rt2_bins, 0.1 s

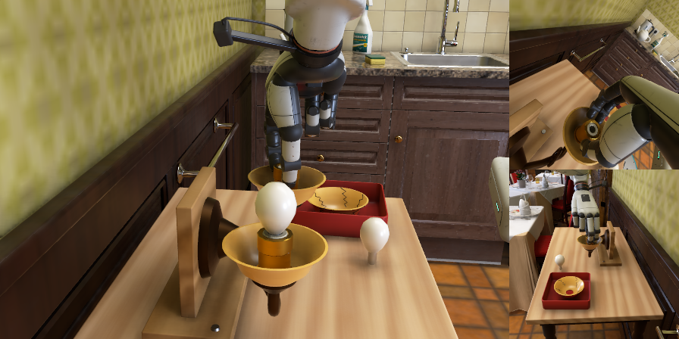R 523 407 164, 0 -1 -100, 38 -92 1, 42, tips 21 34 176, 34 97 178, 9 98 178, -14 58 84, -31 58 76. Camera 332 1119 413, 30 -90 -33, -95 -32 1

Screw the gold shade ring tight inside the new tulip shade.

0 128 128 128 129 127 162 174 128 128 129 128 128 128 128 128 128 128 128 128 128 128 128
